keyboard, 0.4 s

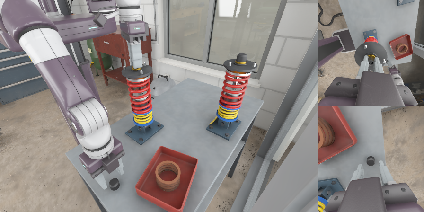R -159 424 256, -1 100 1, -67 0 -74, 47. L -82 175 500, -1 100 0, 43 0 -90, 18. Base. Camera 479, -2 57 82, 100 4 0

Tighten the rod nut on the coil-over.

L> e45 x18
